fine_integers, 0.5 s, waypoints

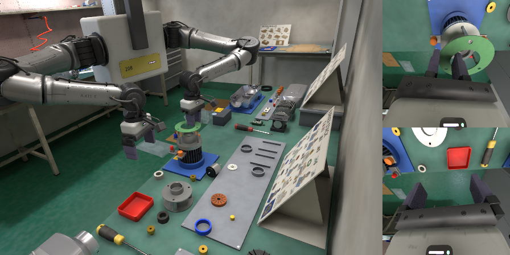R 401 -250 233, 0 0 -100, 38 -93 0, 94. L 336 54 190, 0 -1 -100, 8 -100 1, 29. Base. Camera 1029 -589 637, -66 60 -45, 70 71 -8
40056,-24978,23256,30800,6076,-63,9398,33581,5359,19031,31328,1178,-47,2851,0,0,0

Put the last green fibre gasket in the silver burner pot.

40086,-24971,23286,30800,6077,-63,9398,33545,5367,17739,31391,1035,-69,34,-5,3,1
